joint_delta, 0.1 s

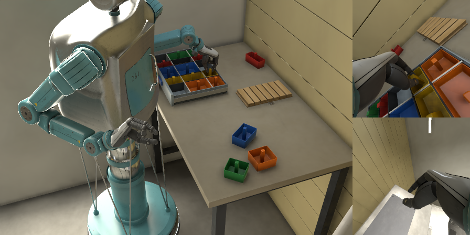R joints -48 -1 11 140 -5 35 15, 307 -268 291, 99 1 -11, 11 0 99, 11, tips 15 28 125, 15 65 126, 6 43 74. L joints -33 12 43 132 22 -70 21, 228 494 66, 1 -2 -100, -74 -67 1, 2, tips 15 -35 124, 16 -58 125, 7 -45 62. Torso joints 356. Base. Camera 756 -1087 1107, -32 71 -62, 92 39 -3

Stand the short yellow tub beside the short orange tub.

R501500500499500500500501t500500500i500500500m500500499 L495503493493497511506498t501490497i502510497m500501501 B500500500
